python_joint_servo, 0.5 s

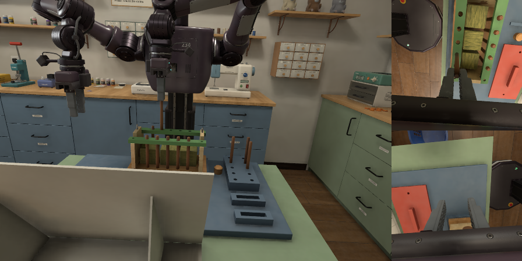R joints 134 51 -129 109 -79 23 51, 459 -277 214, 0 0 -100, -100 0 0, 36. L joints 133 8 -109 105 -67 38 97, 396 -30 258, 0 0 -100, 100 0 0, 9. Torso joints 724. Base. Camera 1146 89 409, -94 0 -33, -2 100 5
right.servo_j([2.333, 0.891, -2.245, 1.899, -1.381, 0.407, 0.889])
right.gripper.move(0.036)
left.servo_j([2.313, 0.146, -1.894, 1.824, -1.170, 0.657, 1.691])
left.gripper.move(0.009)
torso.move(0.724)
base.move(0.000, 0.000, 0.000)

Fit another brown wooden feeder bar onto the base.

left.servo_j([2.181, 0.117, -1.975, 1.863, -1.077, 0.488, 1.744])
left.gripper.move(0.000)
